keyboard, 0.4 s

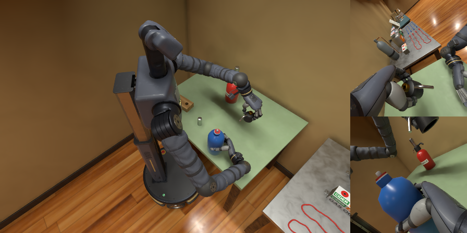R 145 1072 614, -89 17 42, 42 -8 91, 95, tips 16 -8 124, 21 106 124, 4 98 125, -12 99 122, -28 96 107. L 333 909 675, 1 100 0, -73 1 68, 41, tips 15 -17 124, 24 -74 125, 5 -73 125, -10 -42 57, -22 -41 51. Base. Camera 1933, -7 79 61, 100 9 0

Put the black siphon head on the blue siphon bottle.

R> x15 ring -1 1 -1 L> a82 r17 s29 e5 x15
